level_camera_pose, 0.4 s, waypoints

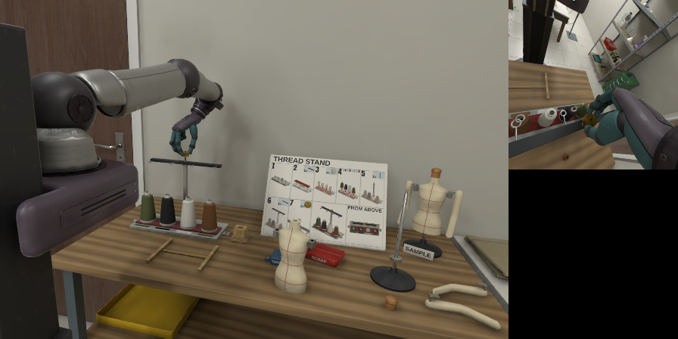R -237 231 1153, 0 100 0, -82 0 -57, 19, tips 14 29 124, 24 63 125, 6 64 124, -10 43 56, -22 42 51. Base. Camera 507, 1 24 97, 100 -5 0
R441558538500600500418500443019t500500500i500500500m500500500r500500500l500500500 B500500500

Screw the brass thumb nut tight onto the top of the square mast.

R441561538502600500418501443004t502520493i498488496m500492497l501499501
